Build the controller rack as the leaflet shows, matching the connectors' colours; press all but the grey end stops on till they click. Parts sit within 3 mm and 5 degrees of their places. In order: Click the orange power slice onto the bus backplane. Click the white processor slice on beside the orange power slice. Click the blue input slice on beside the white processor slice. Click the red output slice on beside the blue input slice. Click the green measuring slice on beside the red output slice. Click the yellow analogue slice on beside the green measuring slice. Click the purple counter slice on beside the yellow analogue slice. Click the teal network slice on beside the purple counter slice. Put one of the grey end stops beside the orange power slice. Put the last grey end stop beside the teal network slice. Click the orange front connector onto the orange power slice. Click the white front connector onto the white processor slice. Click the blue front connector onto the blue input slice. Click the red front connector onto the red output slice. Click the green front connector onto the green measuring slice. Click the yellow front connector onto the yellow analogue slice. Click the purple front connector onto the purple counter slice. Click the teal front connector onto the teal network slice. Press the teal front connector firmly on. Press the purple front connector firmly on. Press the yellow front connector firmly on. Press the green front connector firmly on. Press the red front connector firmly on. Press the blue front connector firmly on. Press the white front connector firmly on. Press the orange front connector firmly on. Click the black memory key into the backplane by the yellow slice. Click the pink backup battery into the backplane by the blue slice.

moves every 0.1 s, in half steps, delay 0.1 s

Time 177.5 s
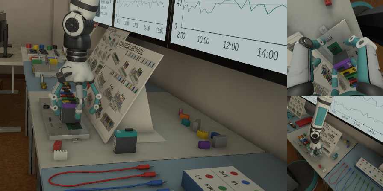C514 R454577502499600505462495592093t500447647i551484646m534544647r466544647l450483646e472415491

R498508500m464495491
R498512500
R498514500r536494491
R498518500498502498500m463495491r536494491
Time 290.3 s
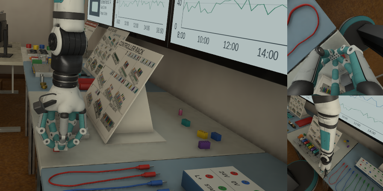C514 R456585453496600505473494596010t500484646i521494646m507510645r494510646l479494646e450422460

R489460556496502498500
R483458584496498496500t500520487m488479483r513478481l527506483
R479460606496494496500
R477466614496496498500
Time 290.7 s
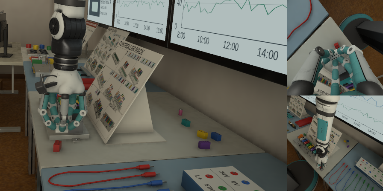C514 R453576467498600503473497596010t500484646i521493646m507509645r494509645l479493646e453413465

R477472612498520498500
R479474602498548498500
R481480588500564498500
R485484574500572498500m489479484r512478482l527506483
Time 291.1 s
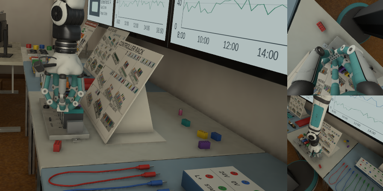C514 R448570491499600500495500600010t500484646i521493646m507509645r494509645l479493646e463408478

R485488568500574500500
R487490564500574500500
R487490562500574500500t500520486i472507482
R487492560500574498500
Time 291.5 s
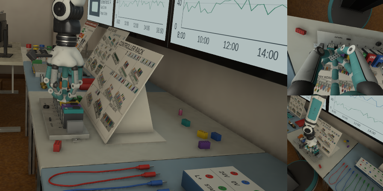C514 R446568505500600500549501587010t500484646i521493646m507509645r494509645l479493646e471408493

R487492560502572498500
R487492558502570500500
R489494556502570500500
R487494556502570498500
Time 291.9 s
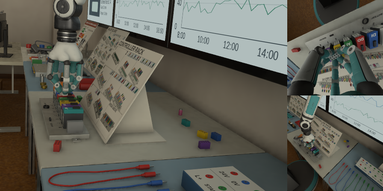C514 R443566518500600500587500550010t500483645i521493646m507509645r494509645l479493646e477408510

R487494554500570498500m490479485r511479483l528505483
R489494552502568500500
R489494552502566500500
R487494552502568498500
